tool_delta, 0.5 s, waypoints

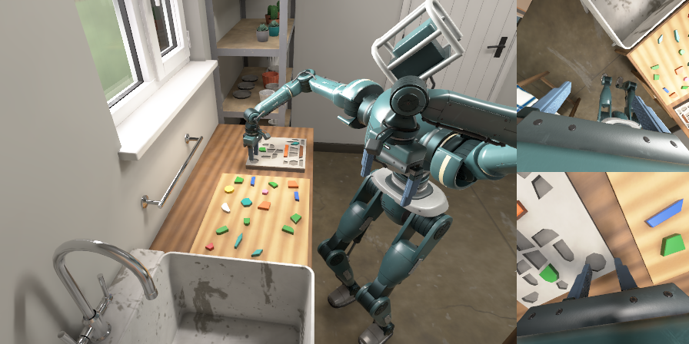R -44 815 1283, 1 100 1, -42 1 -91, 41. L 271 436 551, 0 100 0, -44 0 90, 110. Base. Camera 887, -2 58 81, 100 3 0

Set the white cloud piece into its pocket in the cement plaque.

R512691499500501549500
